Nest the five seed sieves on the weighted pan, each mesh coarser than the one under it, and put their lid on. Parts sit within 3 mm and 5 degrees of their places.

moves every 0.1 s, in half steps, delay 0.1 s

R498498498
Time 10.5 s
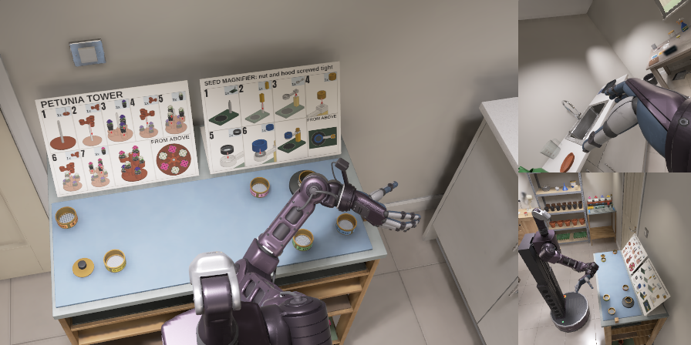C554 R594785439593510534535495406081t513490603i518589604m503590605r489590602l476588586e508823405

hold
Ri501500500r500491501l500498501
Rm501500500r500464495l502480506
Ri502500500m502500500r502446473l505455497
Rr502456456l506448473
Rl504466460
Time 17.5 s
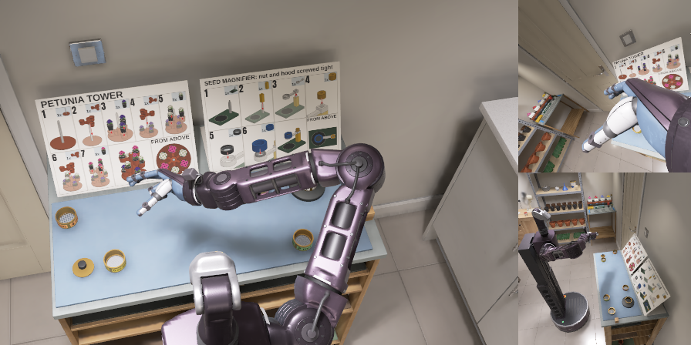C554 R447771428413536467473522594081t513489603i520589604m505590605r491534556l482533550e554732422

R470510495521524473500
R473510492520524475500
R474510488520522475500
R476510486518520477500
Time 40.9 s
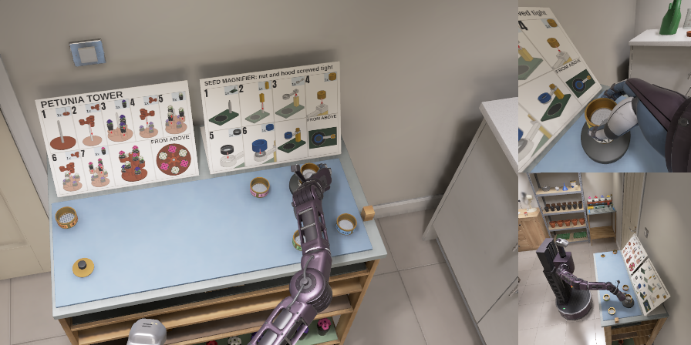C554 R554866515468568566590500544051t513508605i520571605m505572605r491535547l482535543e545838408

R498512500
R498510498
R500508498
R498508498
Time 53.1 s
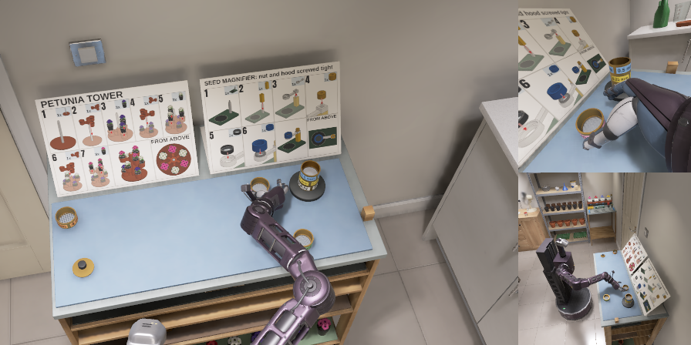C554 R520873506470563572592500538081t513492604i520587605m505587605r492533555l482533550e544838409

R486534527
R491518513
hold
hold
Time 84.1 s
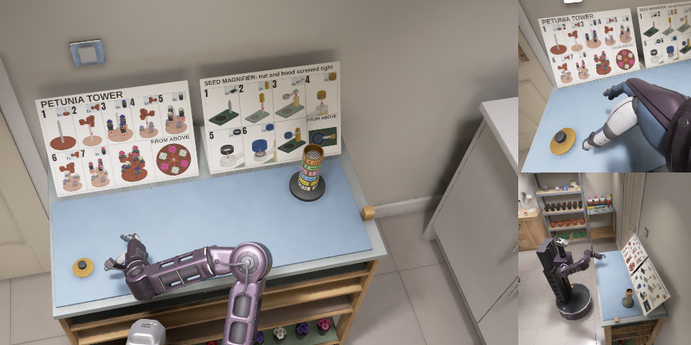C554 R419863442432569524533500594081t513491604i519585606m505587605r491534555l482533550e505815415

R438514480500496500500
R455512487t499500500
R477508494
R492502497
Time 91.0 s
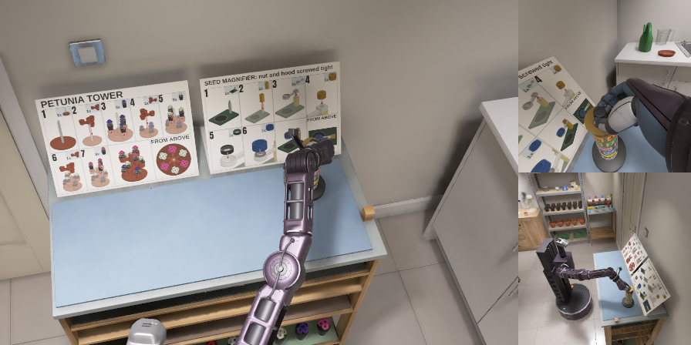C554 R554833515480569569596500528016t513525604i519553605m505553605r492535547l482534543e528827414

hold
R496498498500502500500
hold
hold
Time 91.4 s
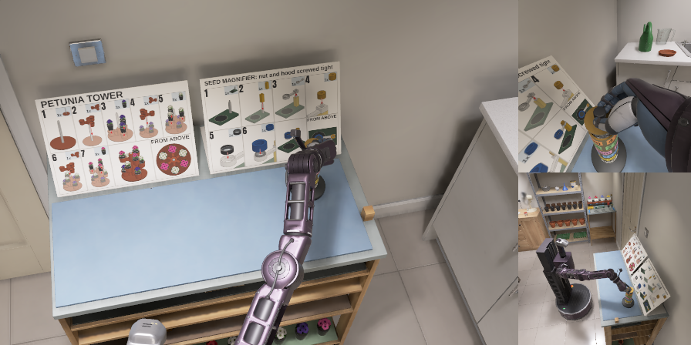C554 R554833515480569570596500527016t513525604i519553605m505553605r492535547l482534543e527827415

R498496498498500496500
R498496498496500494500
R494496498494500496500
R494498496496500498500e473504512
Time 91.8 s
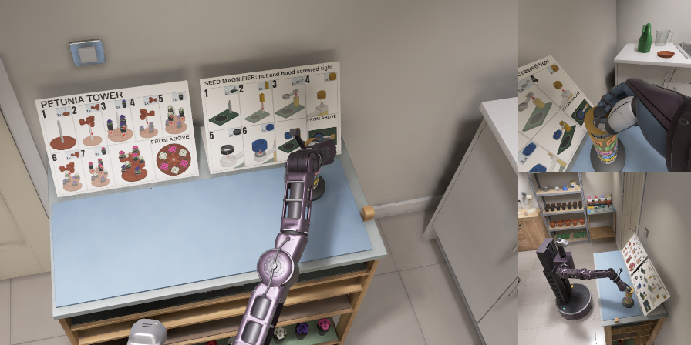C554 R554833515482571568596498527016t513525604i519553605m505553605r492535547l482534543e523827417

R498498496e482506507
Rt502513496m499493497r500501500l500501500e488508505
hold
hold
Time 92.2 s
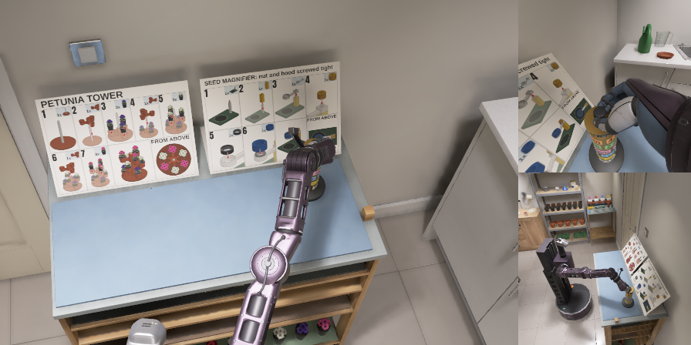C554 R554833515482572567596498527016t513525604i519553605m505552605r492536547l482535543e521828418

hold
hold
R498498496
R498500496
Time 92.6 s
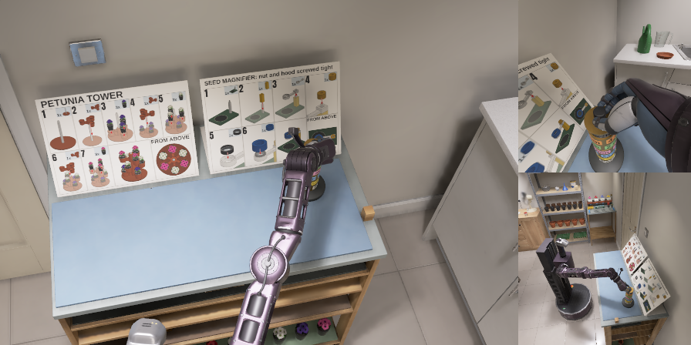C554 R554833515482572567596498527016t514525604i519554605m504552605r492536547l482535543e521828418

R498500494498500498500e500500500
R498498496
hold
hold
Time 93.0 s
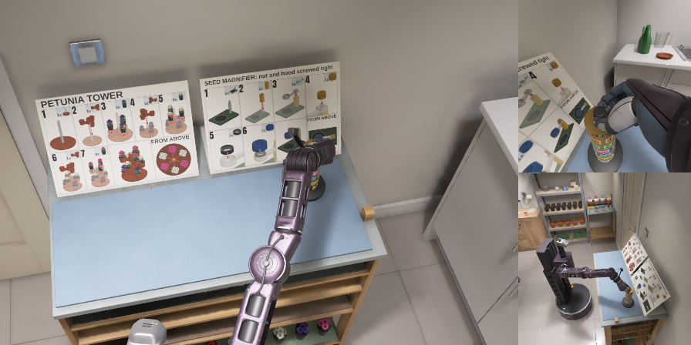C554 R554833515483573566596498527016t514525604i519554605m504552605r492536547l482535543e520828418

hold
R498500498e519496491
Re537490483
Rt500513496e547482481
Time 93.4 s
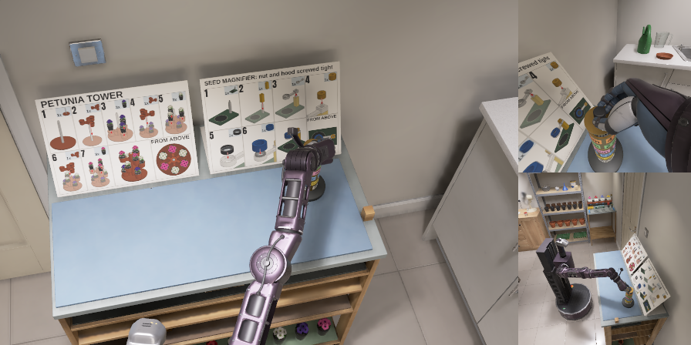C554 R554834515483573566596498527016t514525604i519554605m504552605r492536547l482535543e523827417

R500498496e545478481
Re541476483
Re535474485
Re529474488
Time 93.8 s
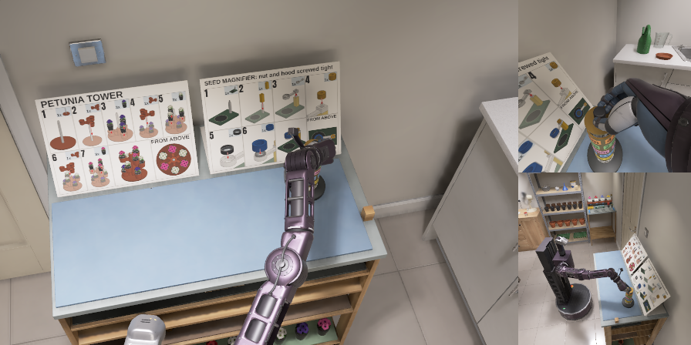C554 R554833515483573566596498527015t513525604i519553605m504552605r492536547l482535543e531822414

Re525474490
R498498496e522476492
Re516480495
R498496498
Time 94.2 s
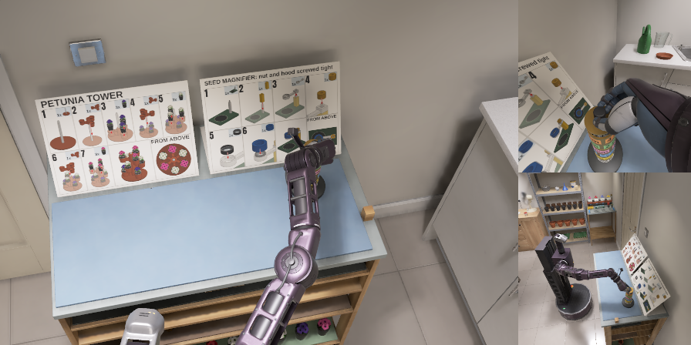C554 R554833515483573566596498527015t513525604i519553605m504552605r492536547l482535543e536817412

hold
hold
hold
R498496496
hold
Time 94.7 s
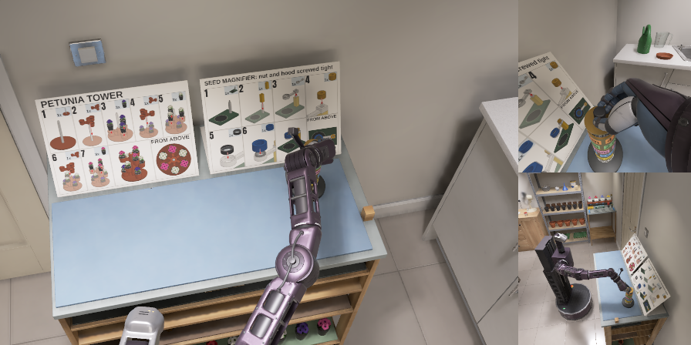C554 R554833515483573566596498527015t513525604i519553605m504552605r492536547l482535543e536817412

hold
R498504496
R498510496
R498512496
R500510496
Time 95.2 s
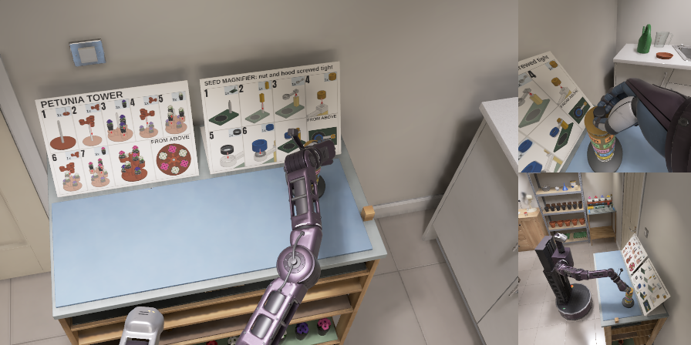C554 R554835515482573566596498527015t513525604i519553605m504552605r492536547l482535543e537817412

R500508498
R498508498
R496508498
R498506498
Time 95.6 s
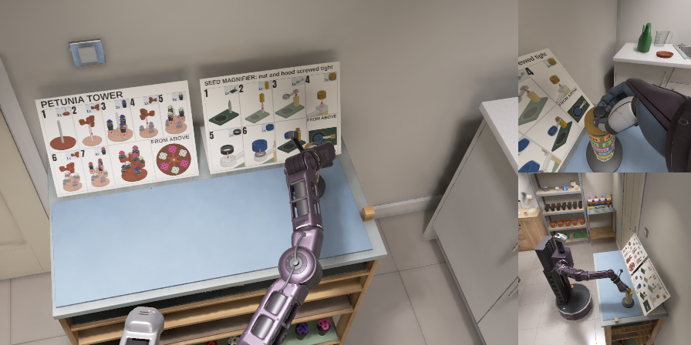C554 R554837515483573566596498527015t513525604i519554605m504552605r492536547l482535543e538818411

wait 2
Rt499510497i499495499m500496498
Rt500503499i500498499m500498499
R498498498t500499500i500501500m500501500
R498496498t500497500i500503500m500503500
R500486494t500495500i500505500m500505500
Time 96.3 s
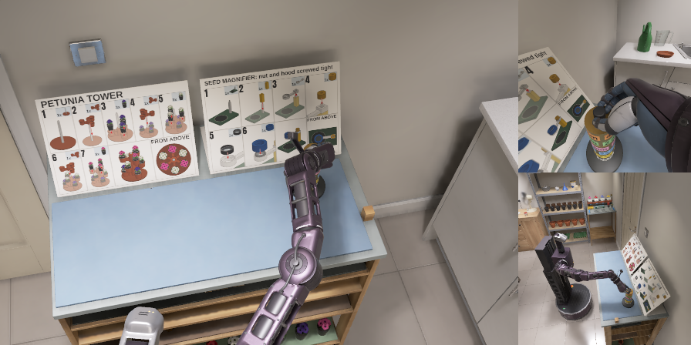C554 R554838515483573566596498527018t514523604i520555605m504553604r492536547l482535543e538818411

R501476488t499482500i500517500m500519500r500498502l500499503
R502460478i500518500m500520500r500499503l500499502
R504448470t499487500m501515500r500498506l500499504
R507432463m501506500l501498503
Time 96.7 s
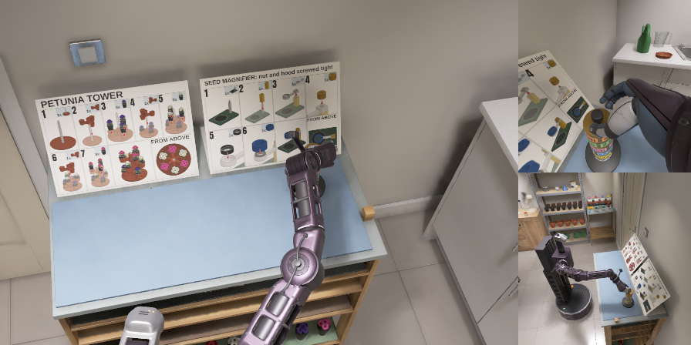C554 R555832512483573566596498527051t513508604i520571605m505571605r492535550l481534545e540815409

R507424459r500500503l501498503
R507422459r500500502l501499502
R505430462r500500502
R504444470l500500501
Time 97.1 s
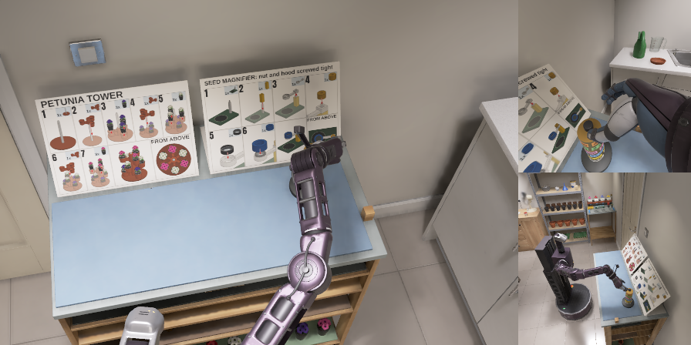C554 R557818505483573566596498527057t512504604i520574605m505574605r492534554l482533548e542808403

R503460480l500500501
R501478488l500500501
Rl500500501
hold
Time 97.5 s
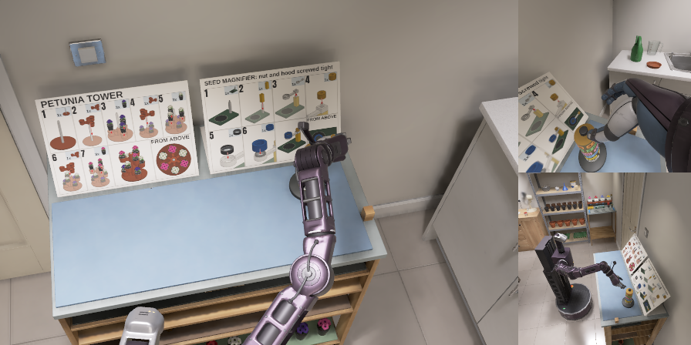C554 R558811501482573566596498527057t512504604i520574605m505574605r492534555l482533549e542806402

hold
hold
hold
hold
R496498498
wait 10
R498498496
hold
hold
hold
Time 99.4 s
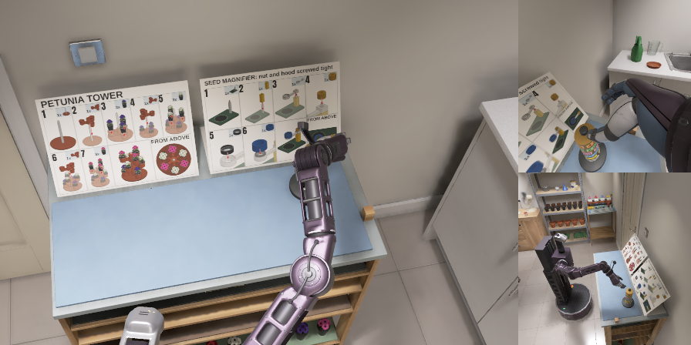C554 R557812501483573566596498527057t512504604i520574605m505574605r492534555l482533550e542806402

hold
hold
hold
hold
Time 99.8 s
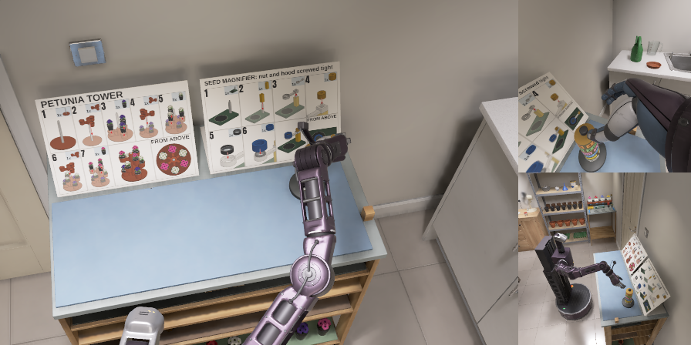C554 R557812501483573566596498527057t512504604i520574605m505574605r492534555l482533550e542806402

done
